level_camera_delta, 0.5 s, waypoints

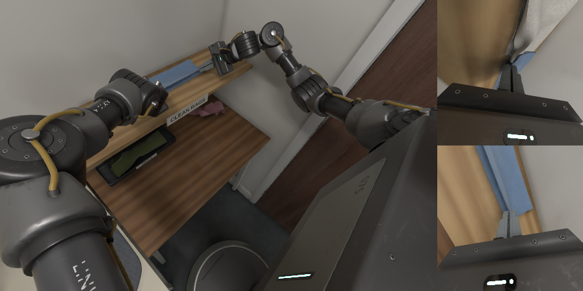R 2 513 721, -70 68 23, -44 -66 60, 2. L -162 514 543, -19 64 74, -61 -67 42, 2. Camera 868, 11 82 56, 99 -13 0

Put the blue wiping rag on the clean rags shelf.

R501500499500500500510 L500500499500500500515
